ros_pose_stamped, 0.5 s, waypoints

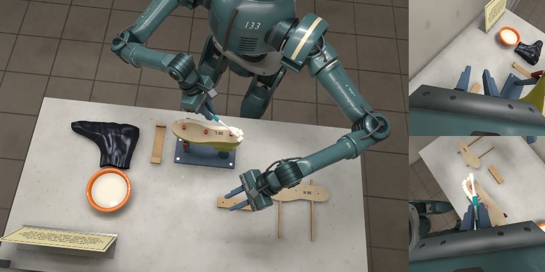R 373 94 314, -3 50 -86, 99 13 4, 12. L 552 302 262, 57 -41 -71, -58 -81 1, 28. Base. Camera 797 325 1346, -32 -18 -93, -58 81 4
right_pose: {position: {x: 0.3730, y: 0.0937, z: 0.3139}, orientation: {x: -0.634, y: -0.728, z: -0.187, w: 0.181}}
right_gripper: {position: 0.0116}
left_pose: {position: {x: 0.5516, y: 0.3023, z: 0.2624}, orientation: {x: 0.882, y: -0.282, z: 0.359, w: 0.119}}
left_gripper: {position: 0.0279}
base: {forward: 0.0000, left: 0.0000, turn_left: 0.000}

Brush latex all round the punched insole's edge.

right_pose: {position: {x: 0.3576, y: 0.1049, z: 0.2981}, orientation: {x: -0.584, y: -0.766, z: -0.176, w: 0.201}}
right_gripper: {position: 0.0000}
left_pose: {position: {x: 0.5515, y: 0.3022, z: 0.2623}, orientation: {x: 0.882, y: -0.282, z: 0.359, w: 0.119}}
base: {forward: -0.0002, left: 0.0001, turn_left: 0.000}
